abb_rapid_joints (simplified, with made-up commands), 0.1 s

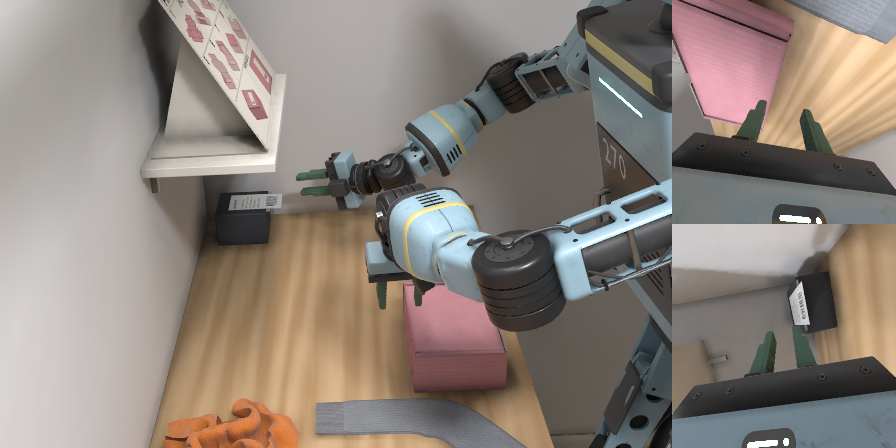R joints 44 66 -64 83 -33 -44 26, 553 -592 912, 87 -45 -21, -22 2 -97, 24. L joints 85 11 -91 88 79 -65 -13, 426 -75 920, 0 -34 -94, 100 0 0, 48. Torso joints 503. Base. Camera 615 1250 1716, -6 -90 -44, -99 9 -5
T_ROB_R: MoveAbsJ [43.6,66.0,-64.2,82.6,-33.0,-44.5,26.0], v10, fine, tool0;
T_ROB_R: g_MoveTo 24.1;
T_ROB_L: MoveAbsJ [84.5,11.5,-91.5,88.5,78.6,-65.3,-13.3], v10, fine, tool0;
T_ROB_L: g_MoveTo 48.0;
Set_torso [503.3];
Set_base [0.0,0.0,0.0];

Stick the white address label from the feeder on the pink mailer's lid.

T_ROB_R: MoveAbsJ [42.4,60.4,-63.0,72.7,-43.8,-41.9,35.1], v400, fine, tool0;
T_ROB_L: MoveAbsJ [84.5,11.5,-91.5,88.6,78.6,-65.3,-13.3], v10, fine, tool0;
T_ROB_L: g_MoveTo 48.6;
